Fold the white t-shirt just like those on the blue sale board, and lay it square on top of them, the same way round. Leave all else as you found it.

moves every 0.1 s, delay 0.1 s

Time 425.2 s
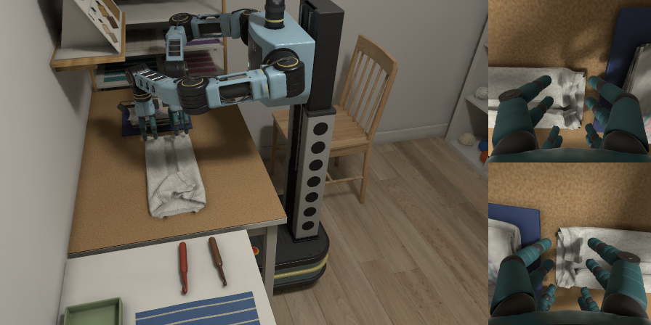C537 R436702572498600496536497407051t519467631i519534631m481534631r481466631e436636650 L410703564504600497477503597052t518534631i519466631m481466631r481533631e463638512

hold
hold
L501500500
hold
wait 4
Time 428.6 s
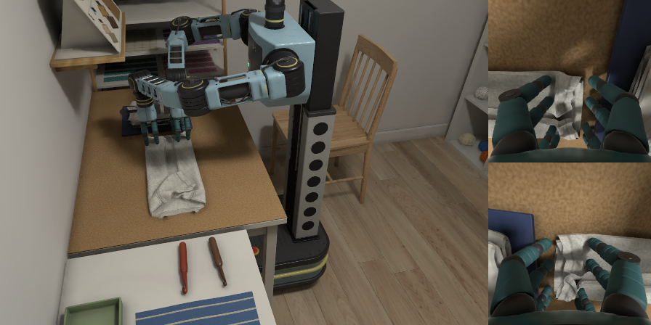C537 R437709572498600496536496407051t519467631i519534631m481534631r481466631e437639650 L411709566504600496478504597052t518534631i519466631m481466631r481533631e463641515

R501501500 L502501500
R501502500
R501503499 L501502499
R501503499
R501503499 L501501500
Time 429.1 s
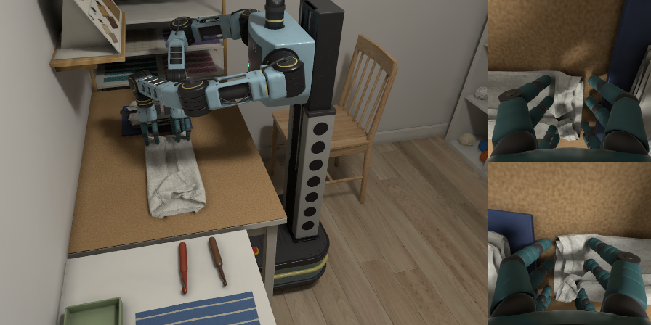C537 R437710572498600495536496407051t519467631i519534631m481534631r481466631e437640650 L411710566504600496478504597052t518534631i519466631m481466631r481533631e463641515

R501503500 L501501500
L501501500
L501501500
L501502500
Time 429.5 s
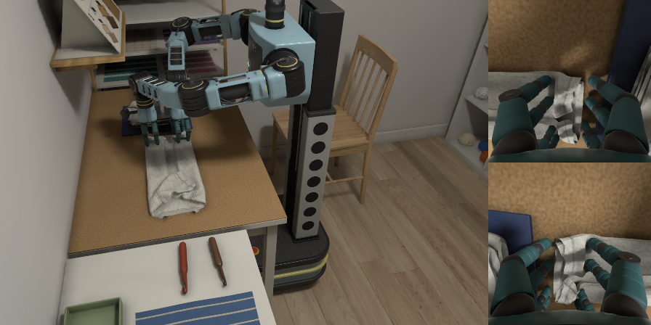C537 R437711572498600495536496407051t519467631i519534631m481534631r481466631e437640649 L411710566504600496478504597052t518534631i519466631m481466631r481533631e463641515

hold
R501502500 L501502499
hold
hold
hold
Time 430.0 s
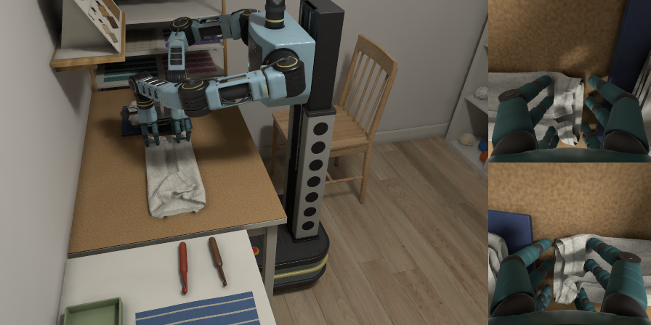C537 R437711572498600495536496407051t519467631i519534631m481534631r481466631e437640650 L411711566504600496478504597052t518534631i519466631m481466631r481533631e463641515

R500502500501499499500t500499500 L501500499500500501500
L501501499500500502500
R500501500502499498500 L501502500500500503500m500499500
L501502500500500503500
R501502500501500499500
